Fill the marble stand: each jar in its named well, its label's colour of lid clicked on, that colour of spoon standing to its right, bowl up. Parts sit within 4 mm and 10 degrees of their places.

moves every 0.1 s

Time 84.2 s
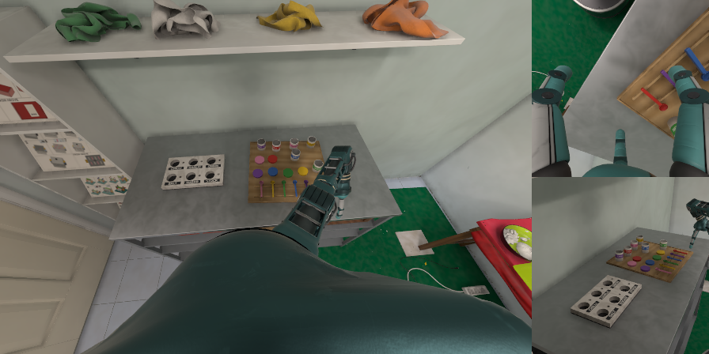C558 R575686334500600500479500598148t500416653i573542653m427542653e536617297

R500501500
R499499507500494500500t500506500i495497500m505497500
R497496517501485499500t500512500i490494500m510494500
R493492529502476498500t500511500i490494500m510494500
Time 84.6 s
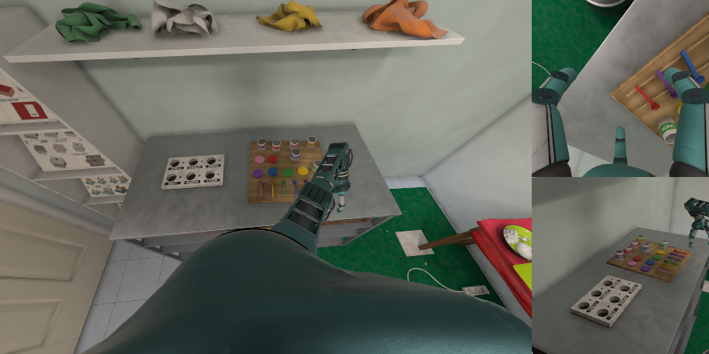C558 R574684339500600501464499593134t500425653i565538653m435538653e534616299

R490489538502467498500t500509500i491495500m509495500
R488487543501462498500t500506500i491495500m509495500
R488486544501460498500t500505500i491495500m509495500
R488486544502460497500t500505500i491495500m509495500
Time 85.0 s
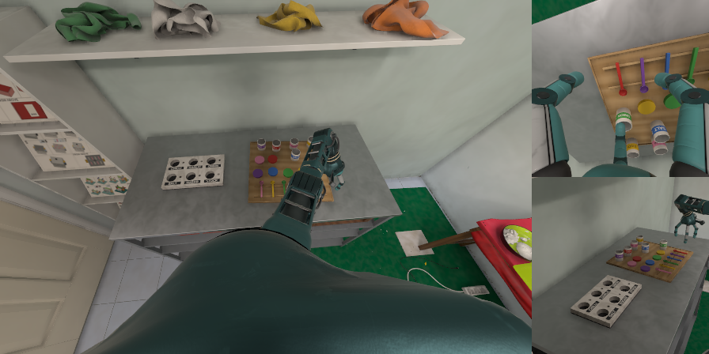C558 R569678358501600504418499557111t500433653i554531653m446531653e528612305

R488486544502461497500t500507500i491495500m509495500
R488486544502460497500t500508500i490494500m509495500
R488485544503460497500t500508500i490494500m510494500
R487486543503461497500t500508500i490494500m510494500
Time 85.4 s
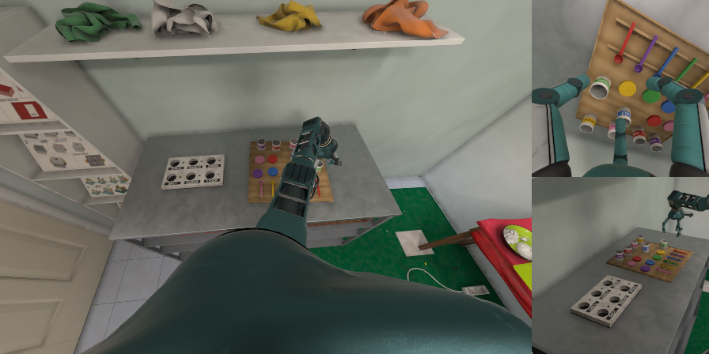C558 R563671378502600508400502500088t500443653i543525653m457525653e523608310

R487486542503461497500t500508500i496498500m504498500
R488487538504464496500t500508500i495497500m505497500
R490489533504469496500t500509500
R492491526503476497500t500502499i495497499m505497499
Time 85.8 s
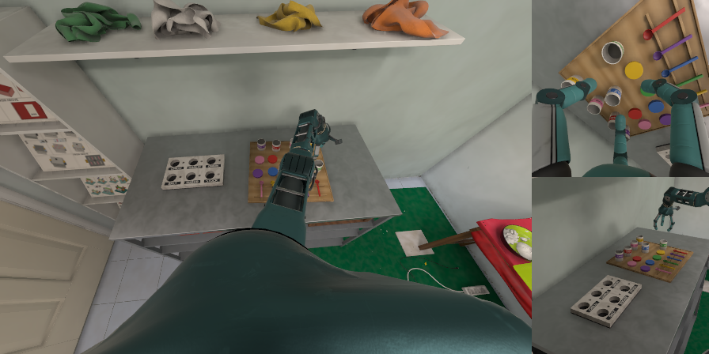C558 R558665393503599513414509451072t500453653i537522653m462522653e522602314

R494493519503483498500t500511498i484491496m516491496
R496497511502490499500t500504500i500500499m501500500
R499500505501496500500t500509499i494496498m507496498
Rt500499501i508504502m493504502
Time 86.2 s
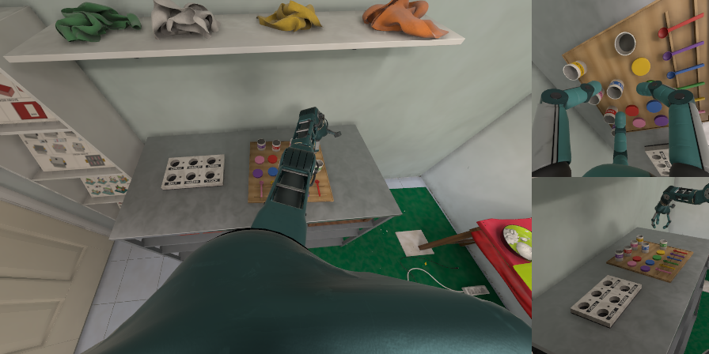C558 R557663397502599515421511440056t500461652i530517651m470517651e522598316

hold
hold
Rm497502500
hold
R500502500
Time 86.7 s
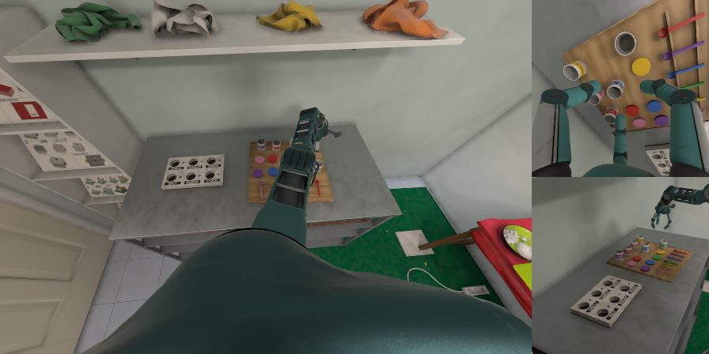C558 R557663397502599515421511440067t500458653i536521653m464521653e522599316

hold
R500502500
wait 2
B500500501
B500500509
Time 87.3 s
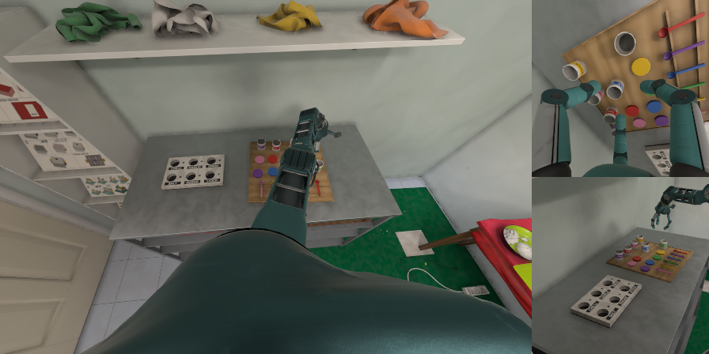C558 R557664397502599515421511440067t500458653i536521653m463521652e522599315

B500500522
R498501501 B500500537
B500500549
B500500559
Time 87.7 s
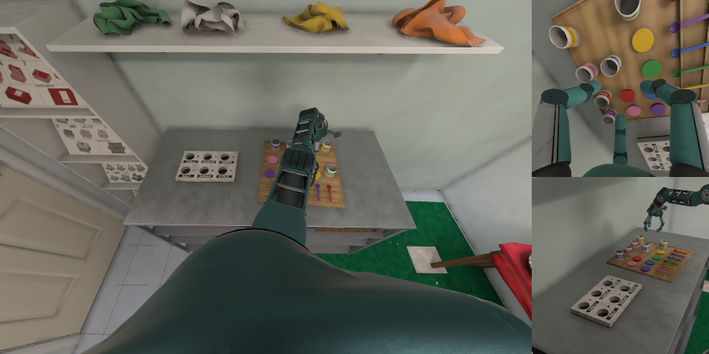C558 R556664397502599515421511440067t500458653i536521653m463521652e524599315

R498501501 B500500567
B500500571
R499501500500499500500 B500500572
B500500570
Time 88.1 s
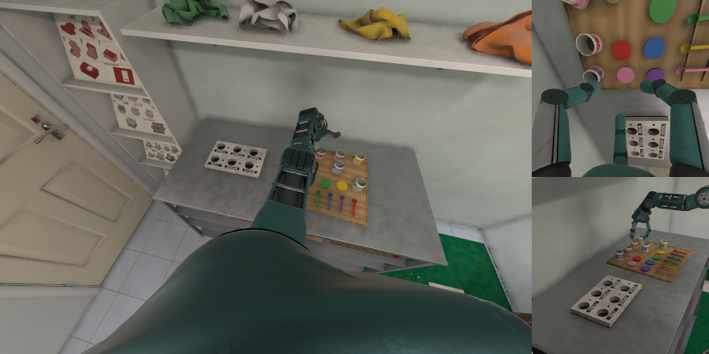C558 R556664397502599515421511439067t500458653i536521653m463521652e524599315

B500500565
B500500557
R501501500 B500500547
R502501500 B500500535
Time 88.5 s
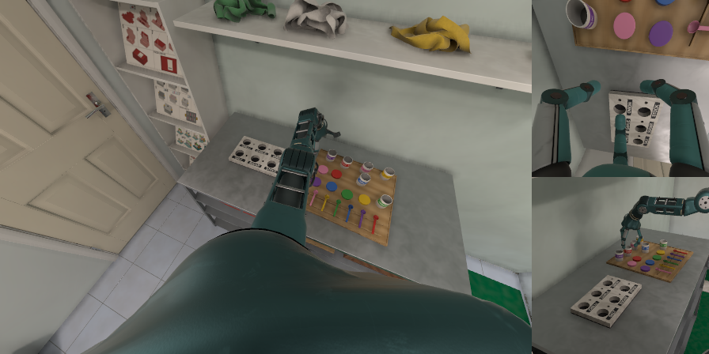C558 R556664397502599515421511439067t500458653i536521653m463521652e523599315

B500500521
R502501500 B502500505
R503501500500501500500 B511500485
B525499466
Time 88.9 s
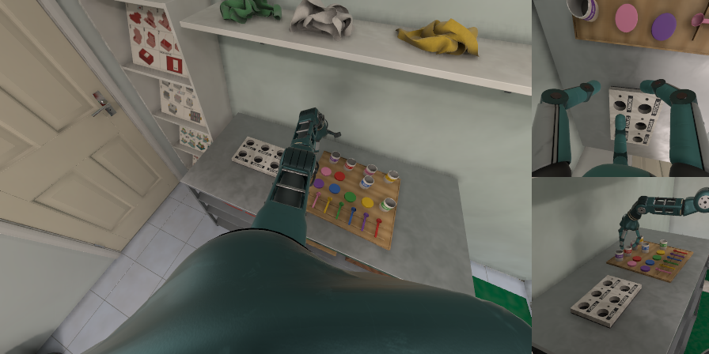C558 R557663398503599516421512440067t500458653i536521653m463521652e521598316

R502503503 B536498453
B539498450
B533499457
B522499472
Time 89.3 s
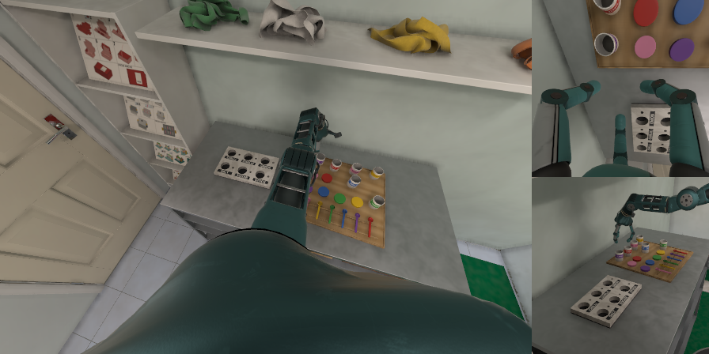C559 R557665396502599514421511440067t500458653i536521653m463521652e522598312

B508500487
R499495493 B500500487
R499497495501500500500 B498500472
B499500454
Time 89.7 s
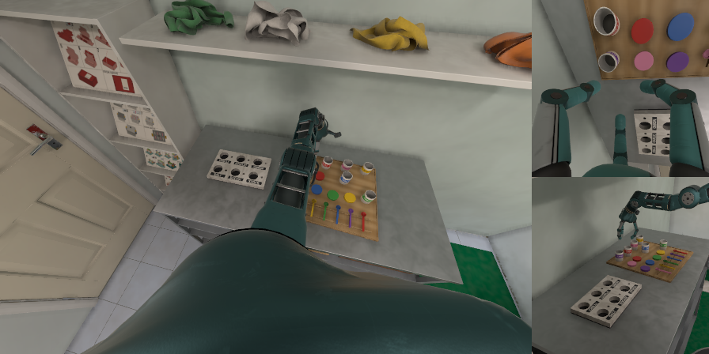C558 R557663398502599516421511440067t500458653i536521653m463521652e521599318

R502504504 B500500442
R503504504 B501500436
B500500435
B500500440
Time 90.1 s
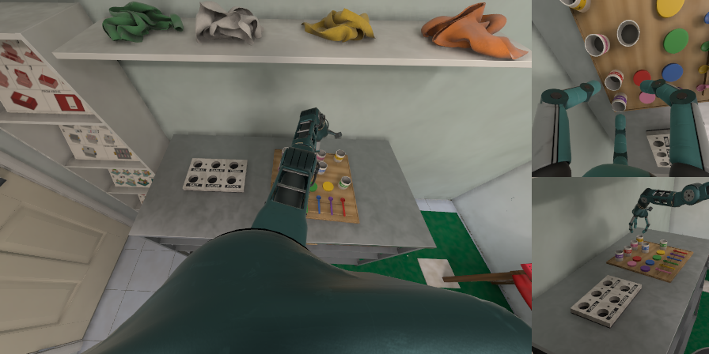C558 R557664397502599515421511440067t500458653i536521653m463521652e520598315

B500500449
B500500463
R498502502 B500500480
R497502502
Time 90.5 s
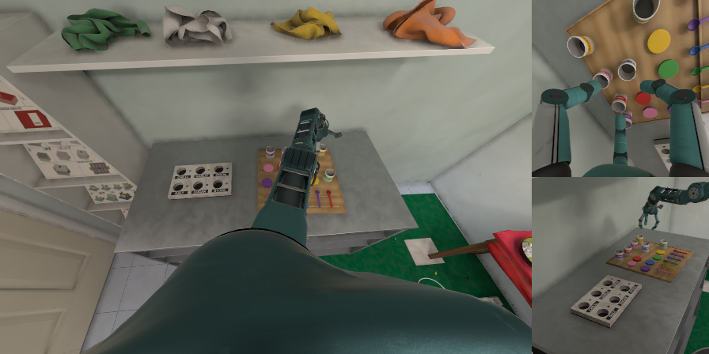C558 R557664397502599516421511440067t500458653i536521653m463521652e522598316

hold
R499501500
hold
hold
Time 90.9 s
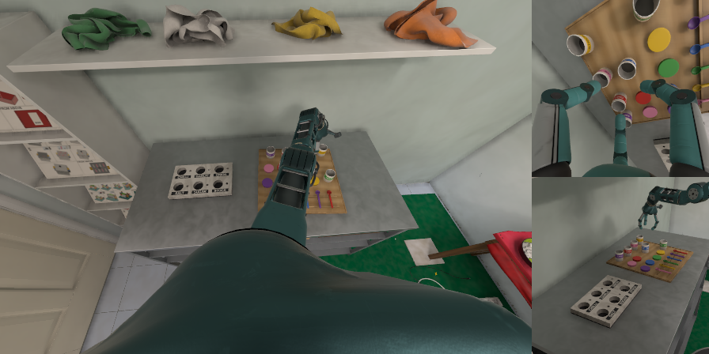C558 R557664397502599515421511440067t500458653i536521653m463521652e522599316

hold
hold
hold
hold
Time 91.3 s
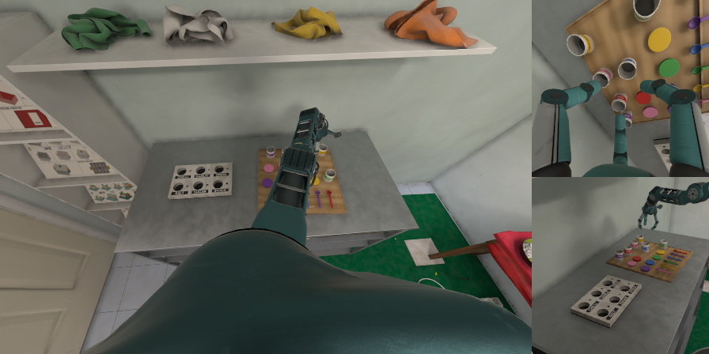C558 R557664397502599515421511440067t500458653i536521653m463521652e522599315

Re500504499
hold
R500501500e500508499
Re500510499
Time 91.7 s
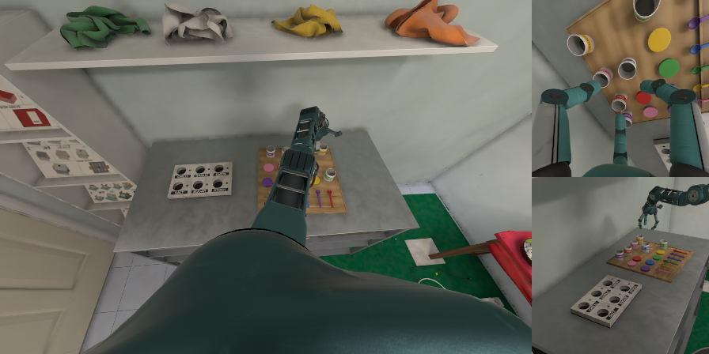C558 R557662397502599515421511440067t500458653i536521653m463521652e522599315

Re500511499
Re500511500
Re500512500
Re500512500
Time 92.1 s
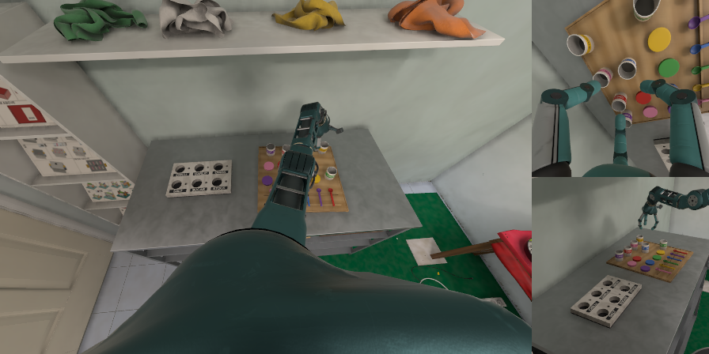C558 R557657397502599516421511440067t500458653i536521653m463521652e522600315

Re500513500
Re500513501
R500500500e500513501
Re501513502
